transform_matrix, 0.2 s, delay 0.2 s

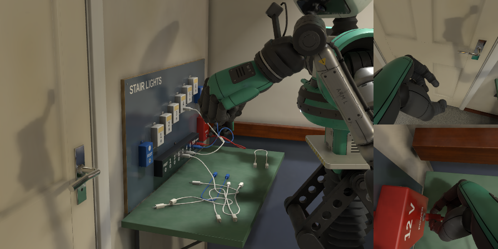R 364 -738 886, 69 15 -71, -33 -80 -50, 0, tips 11 37 123, 17 57 125, 7 45 63, -10 43 55, -22 42 51. L 337 422 1219, 15 -56 -81, -96 -27 1, 14, tips 15 -26 124, 15 -67 125, 6 -43 74, -10 -41 66, -21 -39 60. Base. Camera 342 1215 1389, 7 -97 -23, -100 -7 1
right matrix: 0.641 -0.334 0.691 0.364 -0.583 -0.798 0.155 -0.738 0.499 -0.502 -0.706 0.886; gripper: 0.000; thumb: 0.011 0.037 0.123; index: 0.017 0.057 0.125; middle: 0.007 0.045 0.063; ring: -0.010 0.043 0.055; little: -0.022 0.042 0.051
left matrix: 0.225 -0.962 0.153 0.337 -0.781 -0.272 -0.563 0.422 0.583 0.007 -0.812 1.219; gripper: 0.014; thumb: 0.015 -0.026 0.124; index: 0.015 -0.067 0.125; middle: 0.006 -0.043 0.074; ring: -0.010 -0.041 0.066; little: -0.021 -0.039 0.060
base: 0.000 0.000 0.000

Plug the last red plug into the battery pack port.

right matrix: 0.633 -0.332 0.700 0.378 -0.586 -0.796 0.152 -0.734 0.507 -0.506 -0.698 0.887; thumb: 0.017 0.063 0.111; index: 0.022 0.028 0.111; ring: -0.010 0.044 0.055
left matrix: 0.225 -0.962 0.152 0.338 -0.780 -0.272 -0.563 0.422 0.583 0.008 -0.812 1.219; thumb: 0.014 -0.027 0.124; index: 0.015 -0.068 0.125; little: -0.021 -0.039 0.059
